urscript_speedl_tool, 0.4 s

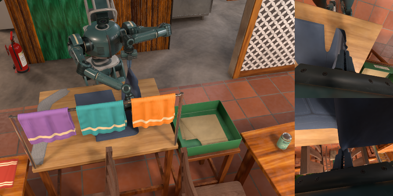R -50 1323 1181, 31 74 -60, 88 0 47, 4. L -112 1198 1582, -2 100 0, 98 2 22, 3. Base. Camera 2242, 1 69 72, 100 -1 0

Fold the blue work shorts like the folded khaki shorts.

speedl(in_tool([0.000, 0.000, 0.000, 0.00, 0.00, 0.00]), a=5) # right
rq_move(252) # right
speedl(in_tool([0.000, 0.000, 0.000, 0.00, 0.00, 0.00]), a=5) # left
rq_move(254) # left
set_base([-0.038, -0.143, 0.000])
